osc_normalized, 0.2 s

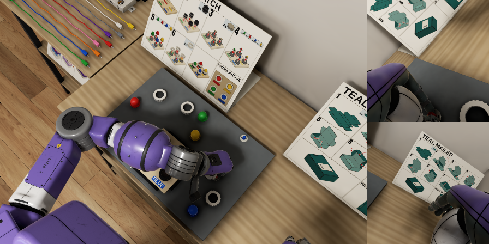R 500 -180 268, 0 0 -100, 100 0 0, 96, tips 15 -12 123, 21 106 124, 4 106 125, -13 107 122. L 588 60 47, 0 0 -100, -95 31 0, 0, tips 15 -36 124, 17 -55 125, 6 -44 71, -10 -40 63. Base. Camera 350 -79 987, 26 33 -91, 77 -63 0

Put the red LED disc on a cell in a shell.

[0.000, 0.000, 0.000, 0.000, 0.000, 0.000, -1.00, 0.000, 0.000, 0.000, 0.000, 0.000, 0.000, 0.000, 0.000, 0.000, 0.000, 0.000, 0.000, -0.032, 0.109, 0.132, 0.003, -0.002, 0.011, 0.99, -0.002, -0.009, 0.000, 0.000, 0.000, 0.000, 0.000, 0.000, -0.007, 0.000, 0.000, -0.013, 0.000, 0.000, 0.000]
